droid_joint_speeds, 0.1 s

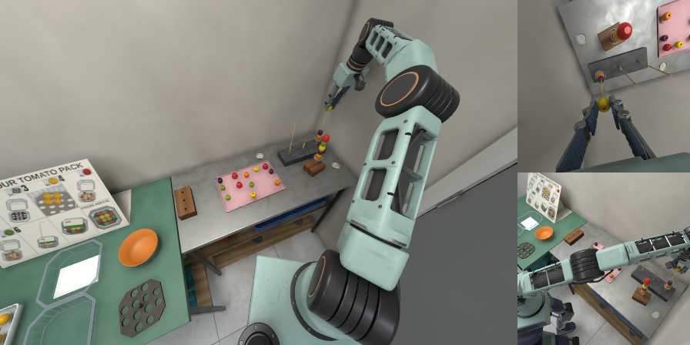R joints 21 55 33 42 -19 75 -31, 741 -74 289, 22 13 -97, -50 87 0, 27. Torso joints 408. Camera -6 145 717, 60 8 -79, 14 -99 0

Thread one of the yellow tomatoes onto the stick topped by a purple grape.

[0.04, 0.00, -0.02, 0.23, 0.00, -0.23, 0.02, 0.83, 0.000]
